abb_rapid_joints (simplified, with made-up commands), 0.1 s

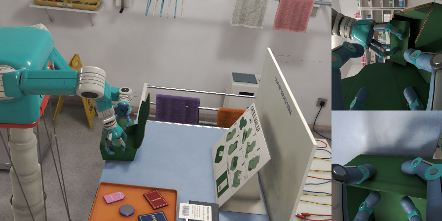R joints 99 33 -121 108 63 -42 -22, 443 -117 54, 31 7 -95, -63 76 -15, 53, tips 0 -30 122, 34 0 123, 0 37 120, -21 0 118. L joints 23 13 -13 73 104 -79 -42, 442 56 97, -7 -99 -7, -70 10 -71, 70, tips 0 38 122, 46 0 123, 0 -46 123, -44 0 123. Torso joints 560. Base. Camera 481 -1591 1087, 9 87 -49, 99 -5 9
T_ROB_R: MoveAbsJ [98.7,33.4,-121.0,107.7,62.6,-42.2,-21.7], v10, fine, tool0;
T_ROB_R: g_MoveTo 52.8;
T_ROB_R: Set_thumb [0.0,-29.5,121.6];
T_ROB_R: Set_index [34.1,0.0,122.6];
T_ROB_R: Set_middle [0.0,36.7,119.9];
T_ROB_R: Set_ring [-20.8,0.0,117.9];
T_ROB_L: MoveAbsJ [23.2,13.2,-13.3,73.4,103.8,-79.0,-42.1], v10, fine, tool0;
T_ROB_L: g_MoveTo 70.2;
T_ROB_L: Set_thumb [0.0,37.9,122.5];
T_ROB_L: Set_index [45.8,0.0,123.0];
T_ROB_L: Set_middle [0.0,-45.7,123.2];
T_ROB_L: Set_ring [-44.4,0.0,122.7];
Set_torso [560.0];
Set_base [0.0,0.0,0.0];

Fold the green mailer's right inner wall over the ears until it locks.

T_ROB_R: MoveAbsJ [98.4,32.1,-121.5,107.2,62.1,-43.7,-21.0], v60, fine, tool0;
T_ROB_R: g_MoveTo 38.3;
T_ROB_R: Set_thumb [0.0,-12.7,114.1];
T_ROB_R: Set_index [3.1,-1.0,109.5];
T_ROB_R: Set_middle [0.0,9.3,112.2];
T_ROB_R: Set_ring [-7.1,-1.0,111.2];
T_ROB_L: MoveAbsJ [23.0,13.7,-13.3,74.9,103.3,-78.7,-40.9], v60, fine, tool0;
T_ROB_L: g_MoveTo 79.3;
T_ROB_L: Set_thumb [0.0,46.1,123.1];
T_ROB_L: Set_index [45.7,0.0,123.0];
T_ROB_L: Set_middle [0.0,-46.1,123.3];
T_ROB_L: Set_ring [-45.5,0.0,122.8];
